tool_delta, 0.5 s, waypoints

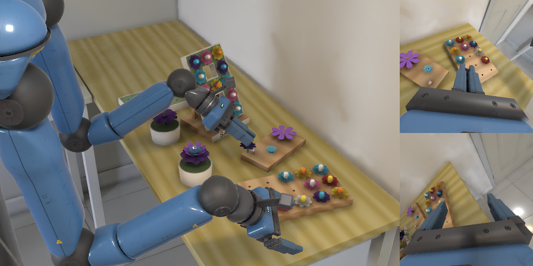R 177 793 825, 69 65 30, 5 38 -92, 94. L 110 774 1134, 76 59 -27, -34 0 -94, 9. Base. Camera 922, -1 55 83, 100 2 0

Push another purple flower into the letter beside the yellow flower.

R500500500 L427401343509501491501 B500500500
